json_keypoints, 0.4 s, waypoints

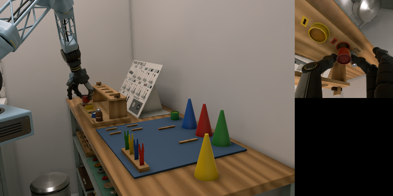R 780 353 80, 36 11 -93, -17 98 5, 38, tips 0 -32 176, 30 94 176, 0 30 178, -30 99 175. Base. Camera -261 -901 411, 78 59 -22, 60 -80 -4
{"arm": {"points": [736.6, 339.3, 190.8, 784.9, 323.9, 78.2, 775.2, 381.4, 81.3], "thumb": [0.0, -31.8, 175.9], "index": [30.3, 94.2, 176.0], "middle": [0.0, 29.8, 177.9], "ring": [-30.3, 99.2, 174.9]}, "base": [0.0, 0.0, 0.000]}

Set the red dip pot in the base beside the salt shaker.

{"arm": {"points": [736.6, 337.0, 171.4, 783.7, 329.4, 59.2, 776.1, 372.0, 61.5], "thumb": [0.0, -22.3, 173.8], "index": [30.3, 94.3, 175.9], "middle": [0.0, 16.0, 174.0], "ring": [-30.3, 98.8, 175.1]}}
